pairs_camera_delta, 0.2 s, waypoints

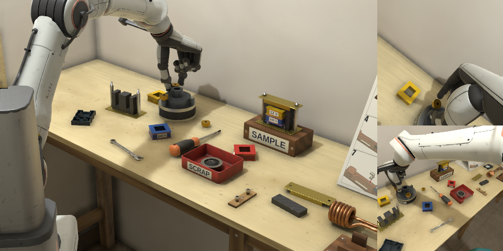R -41 -132 1914, 0 90 43, 62 -34 70, 18, tips 21 38 176, 21 95 178, 9 62 104, -14 57 92, -30 55 84. Base. Camera 799, 1 -90 -43

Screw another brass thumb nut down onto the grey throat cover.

position x=+1 y=+1 z=+1 rotation rx=+1.0 ry=-5.8 rz=-2.8 grip=-1 thumb thumb_x=+0 thumb_y=+0 thumb_z=+0 index index_x=+0 index_y=-1 index_z=+0 middle middle_x=+0 middle_y=+0 middle_z=+0 ring ring_x=+0 ring_y=+0 ring_z=+1 little little_x=+1 little_y=+0 little_z=+1 | base forward=+0 left=+0 turn_left=+0.0
